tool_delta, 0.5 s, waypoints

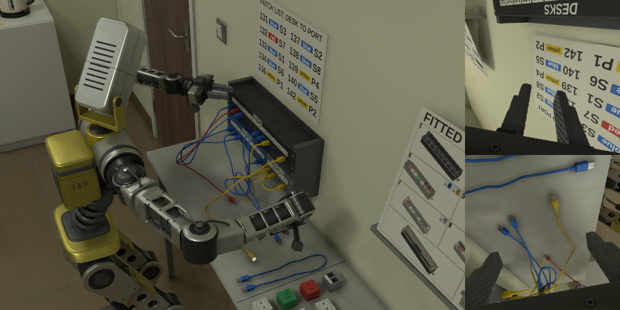R 125 1060 1130, -22 85 48, -90 0 -43, 100. L -21 836 1559, 91 -7 -42, 40 -22 89, 28. Base. Camera 1245, 0 57 82, 100 0 0

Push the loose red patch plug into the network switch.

R500500500 L512484521477531463500 B500500500
